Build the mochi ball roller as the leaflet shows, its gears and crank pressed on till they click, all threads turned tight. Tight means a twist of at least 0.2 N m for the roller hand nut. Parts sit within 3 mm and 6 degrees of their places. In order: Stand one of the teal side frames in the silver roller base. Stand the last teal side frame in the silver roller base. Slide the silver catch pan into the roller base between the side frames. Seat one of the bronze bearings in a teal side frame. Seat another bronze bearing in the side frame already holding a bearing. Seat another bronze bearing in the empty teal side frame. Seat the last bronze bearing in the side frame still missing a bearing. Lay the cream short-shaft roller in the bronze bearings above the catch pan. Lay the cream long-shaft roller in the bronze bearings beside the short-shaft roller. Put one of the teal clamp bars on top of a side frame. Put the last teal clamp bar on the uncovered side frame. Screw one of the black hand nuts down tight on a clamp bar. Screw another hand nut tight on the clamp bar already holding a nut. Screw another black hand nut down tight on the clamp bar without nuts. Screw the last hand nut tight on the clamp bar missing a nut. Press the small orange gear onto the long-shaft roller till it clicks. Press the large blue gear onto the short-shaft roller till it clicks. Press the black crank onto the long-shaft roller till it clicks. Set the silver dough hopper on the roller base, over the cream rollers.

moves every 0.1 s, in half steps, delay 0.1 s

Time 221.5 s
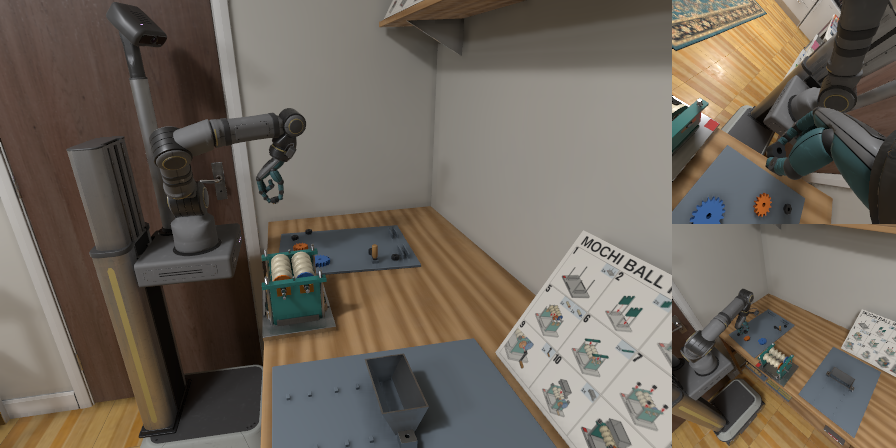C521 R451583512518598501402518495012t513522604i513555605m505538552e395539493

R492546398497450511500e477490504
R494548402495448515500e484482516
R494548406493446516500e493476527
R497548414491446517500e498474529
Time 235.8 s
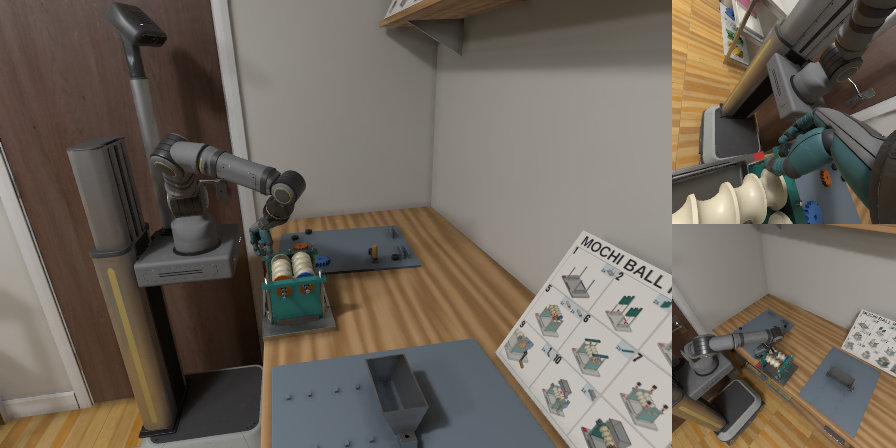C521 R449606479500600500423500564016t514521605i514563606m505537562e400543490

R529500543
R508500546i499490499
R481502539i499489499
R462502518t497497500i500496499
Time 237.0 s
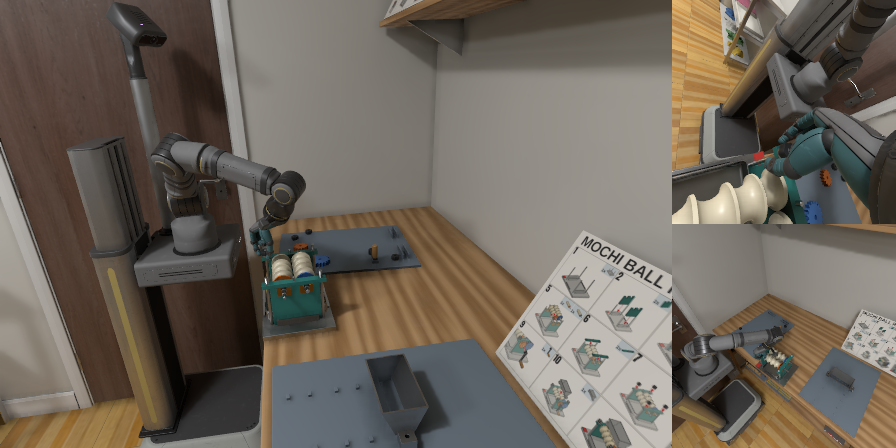C521 R449607479500600500423500564016t514521604i514563606m505537562e400543491

R529500543t499499500
R508500546t499499500i499490499
R479502540i499489499e474480511
R462502518t497497501i500496500
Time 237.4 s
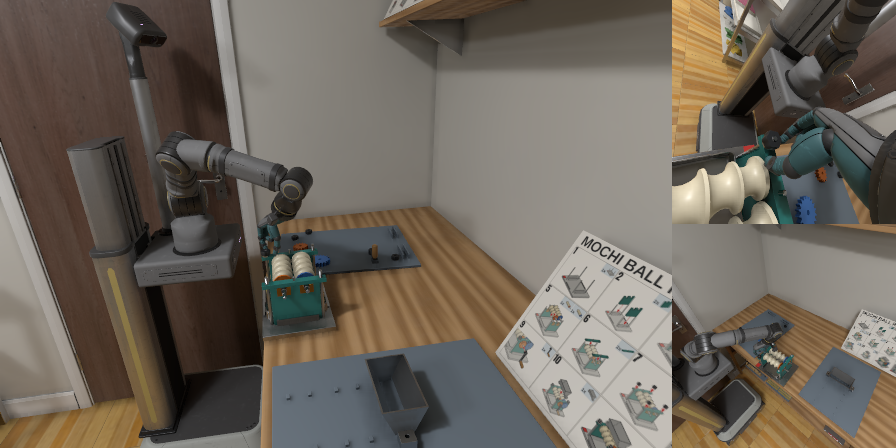C521 R451607486500600500423501564014t514521604i513558605m505537562e400541493

R460500491t499499500i500501500
R467500471i500502500
R475500461
R497500455t509507500
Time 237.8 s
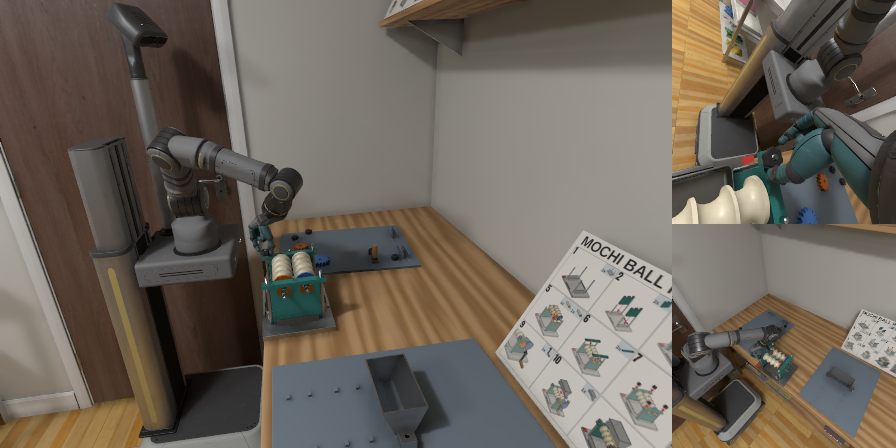C521 R446607483501600500423501564023t506512604i513559605m505537562e396540493

R523500459t509510500
R539500484t503505500
R541500511t500501500
R534500531t498499500
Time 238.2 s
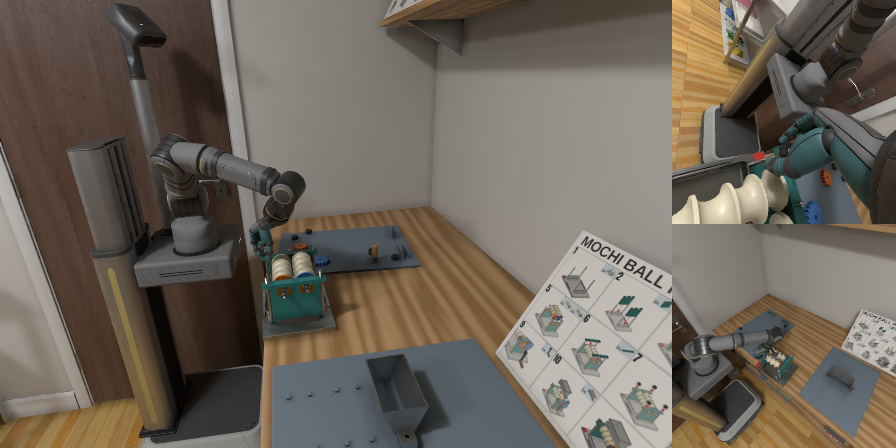C521 R449607479500600500423500564016t514521605i514563606m505537562e400544490

R530500545
R509500548t499499500i499491499
R482502541i499489499
R462502518t497496501i500496500
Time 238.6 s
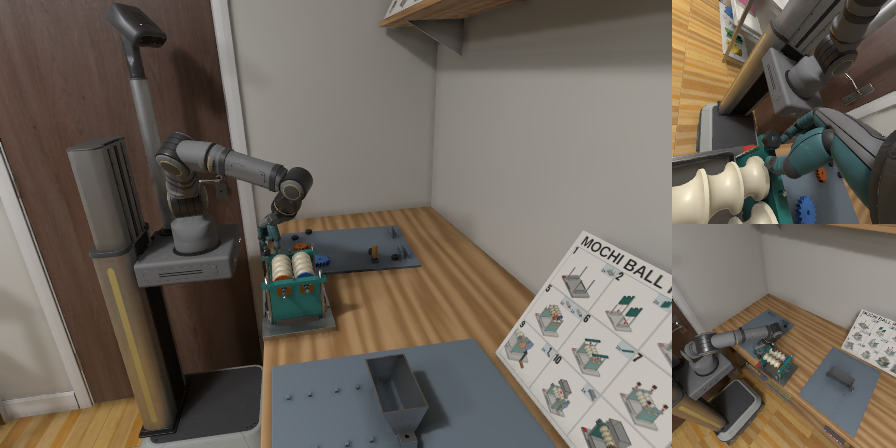C521 R451607486500600500423501564015t513521604i513559605m505537562e400541492

R460500491t499499500i500499500
R467500471i500502500
R474500459
R496498454t510505500
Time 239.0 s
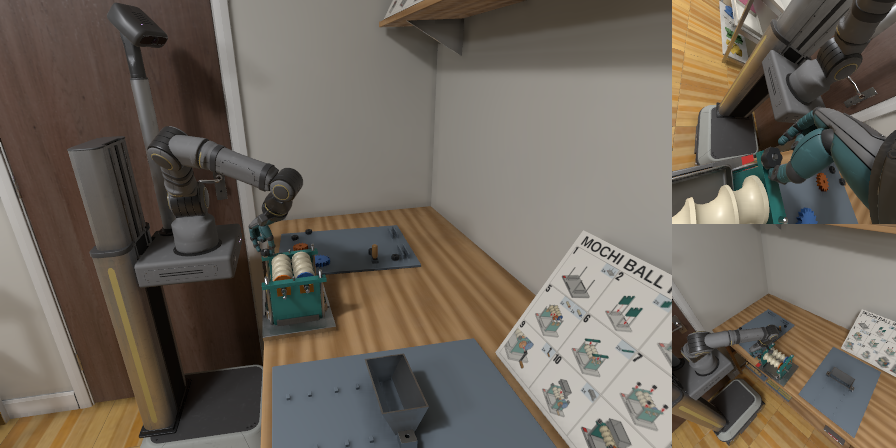C521 R446607484501600500423501563022t502513604i513559605m505537562e396539493

R521498456t514509500
R539500484t506506500
R538500510t500501500
R515500526
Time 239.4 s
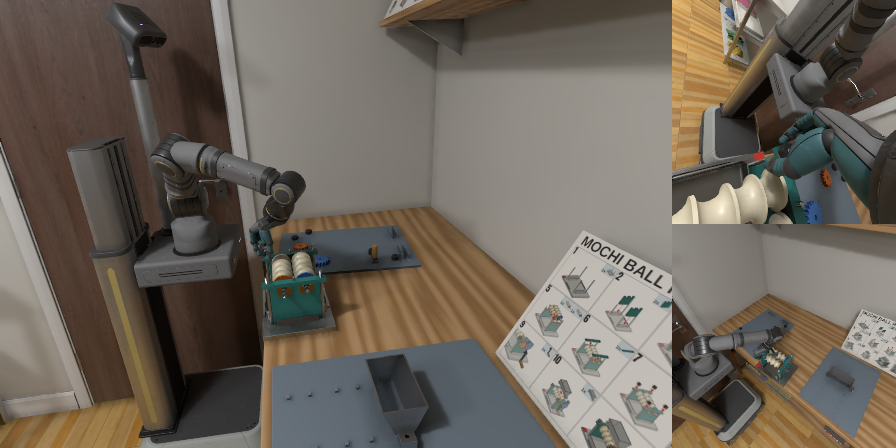C521 R449607479500600500423500564016t515521604i513563606m505537562e400543491

R496500530
R492500523t499499500i499494499
R494500510i499494499
Ri500498500
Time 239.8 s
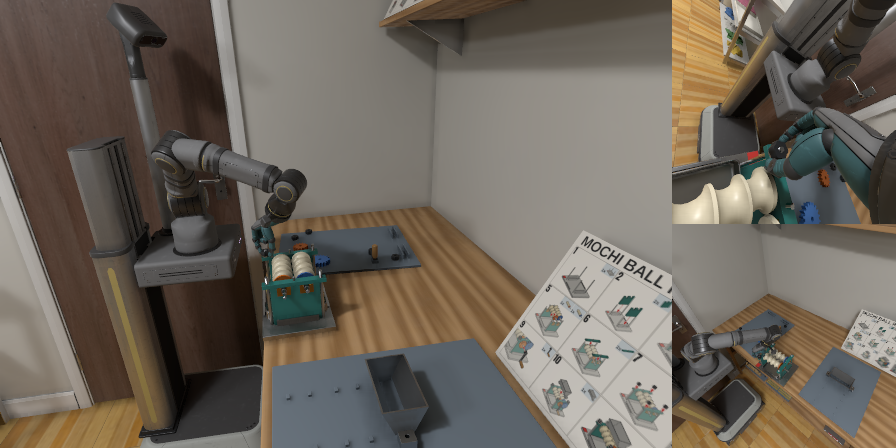C521 R449607483500600500423501564015t513520604i513559605m505537562e399541492

hold
hold
R501500502500480500500i500501500
R501500502500460500500e508504498
R501500502500436500500
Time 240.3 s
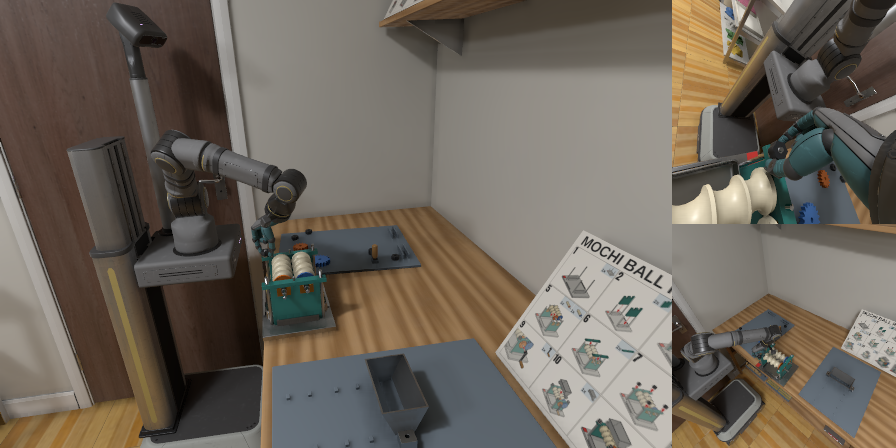C521 R449607483501600500419501559016t513520604i513559605m505537562e399541492

R500500500498420501500
R501500502498410501500
R501498502499404503500
R501498502499406503500e489484513
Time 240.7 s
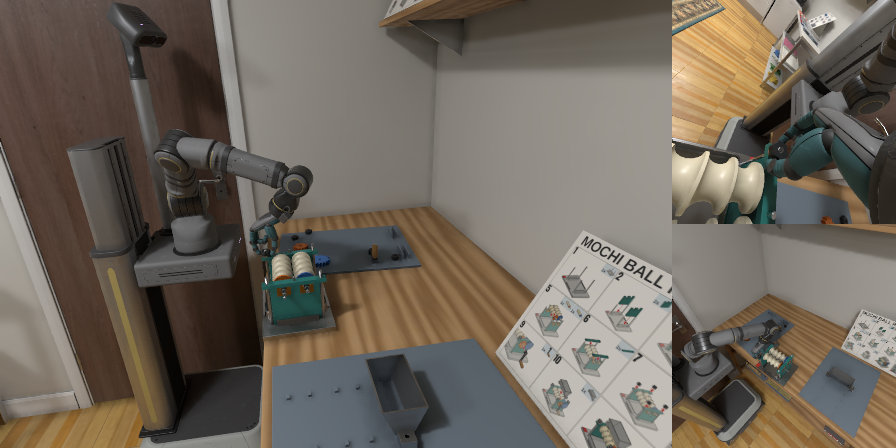C521 R449607483501600500401501513016t513520604i513560605m505537562e400540494

R503500501500412500500
R503500501500422500500
R501500502500434500500
R500500500498452501500
